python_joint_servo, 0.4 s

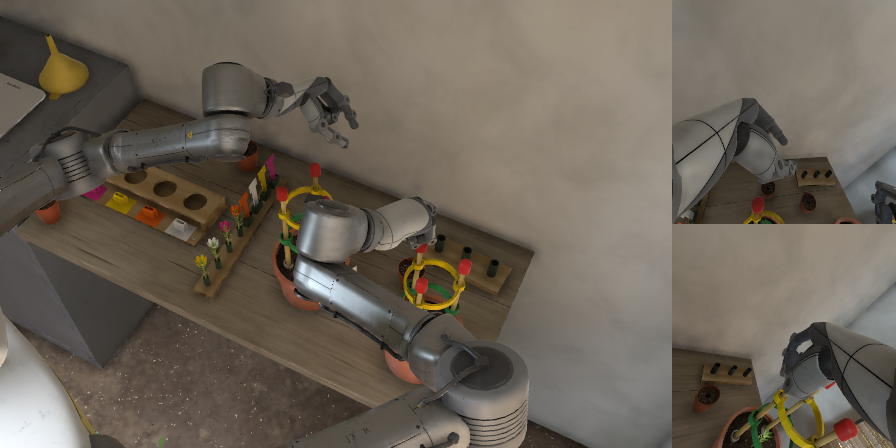R joints 81 43 -94 113 27 -93 114, 701 -141 1050, 32 -14 -94, 89 -30 35, 0, tips 25 66 94, 24 61 109, 6 44 67, -11 42 61. L joints 48 35 -34 111 30 -75 98, 738 54 1146, 27 -64 -72, -92 -39 0, 15, tips 15 -29 134, 17 -73 135, 7 -47 80, -11 -44 71. Torso joints 780. Base. Camera 92 -529 2041, 44 41 -80, 69 -73 0
right.servo_j([1.422, 0.750, -1.636, 1.964, 0.471, -1.628, 1.986])
right.gripper.move(0.000)
right.move_thumb(0.025, 0.066, 0.094)
right.move_index(0.024, 0.061, 0.109)
right.move_middle(0.006, 0.044, 0.067)
right.move_ring(-0.011, 0.042, 0.061)
left.servo_j([0.843, 0.617, -0.594, 1.931, 0.517, -1.310, 1.709])
left.gripper.move(0.015)
left.move_thumb(0.015, -0.029, 0.134)
left.move_index(0.017, -0.073, 0.135)
left.move_middle(0.007, -0.047, 0.080)
left.move_ring(-0.011, -0.044, 0.071)
torso.move(0.780)
base.move(0.000, 0.000, 0.000)

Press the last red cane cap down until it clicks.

right.servo_j([1.404, 0.750, -1.632, 1.967, 0.461, -1.616, 2.007])
right.move_thumb(0.024, 0.065, 0.104)
right.move_index(0.023, 0.050, 0.078)
right.move_middle(0.006, 0.043, 0.071)
right.move_ring(-0.011, 0.039, 0.065)
left.servo_j([0.847, 0.617, -0.593, 1.927, 0.521, -1.310, 1.708])
left.move_thumb(0.015, -0.028, 0.134)
left.move_index(0.016, -0.073, 0.135)
left.move_ring(-0.011, -0.043, 0.070)
torso.move(0.779)
